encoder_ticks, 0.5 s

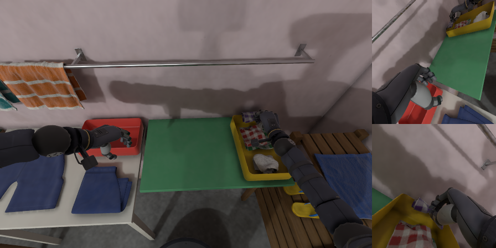R joints 15 33 -20 75 -29 -6 66, 669 -341 912, 66 4 -75, 75 3 66, 0, tips 16 44 123, 22 57 125, 4 55 124, -12 51 122, -28 53 109. L joints 97 74 -123 128 48 -30 38, 439 228 1013, 7 -5 -100, -80 60 -9, 43, tips 15 -18 124, 21 -76 125, 4 -76 125, -13 -76 122, -28 -79 109. Torso joints 820. Base. Head 0 50. Camera 127 0 1527, 64 0 -77, 0 -100 0
2216,2420,1818,2899,1721,1985,2796,0,16,44,123,22,57,125,4,55,124,-12,51,122,-28,53,109,3146,2893,643,3501,2592,1706,2475,43,15,-18,124,21,-76,125,4,-76,125,-13,-76,122,-28,-79,109,820,0,0,2048,2048,2618

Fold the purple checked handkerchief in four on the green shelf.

2193,2487,1752,2956,1741,1923,2853,0,17,55,118,21,47,121,4,53,123,-12,52,122,-28,54,109,3142,2892,643,3500,2587,1709,2478,44,15,-18,124,21,-76,125,4,-76,125,-13,-76,122,-28,-79,109,822,0,0,2048,2049,2618
